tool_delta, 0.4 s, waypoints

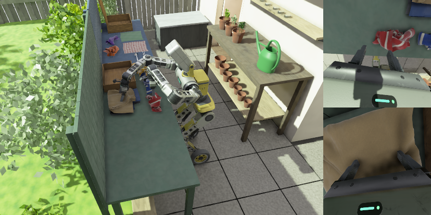R -393 1261 1583, -35 93 -7, -21 0 98, 110. L -94 1102 1428, 0 100 0, -3 0 100, 60. Base. Camera 2112, -2 66 75, 100 3 0

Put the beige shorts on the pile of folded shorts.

R463502488500495500500 L500500500
